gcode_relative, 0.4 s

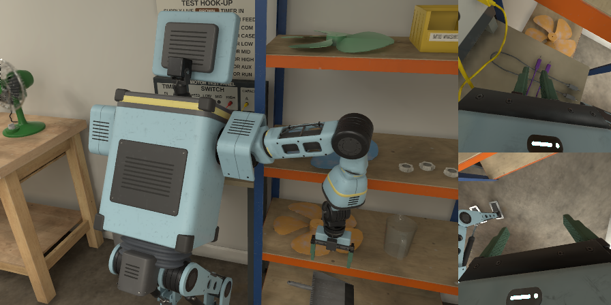R 104 -545 713, 0 -1 -100, 1 -100 1, 110. L 498 -38 907, 21 -63 -75, -94 -33 1, 24. Base. Camera -915 -597 1611, 83 34 -44, 37 -93 -3

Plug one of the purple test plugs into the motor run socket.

T2 G91 G1 X-2.1 Y-33.1 Z-8.9 A0.2 B0.2 C-8.3 S23.7
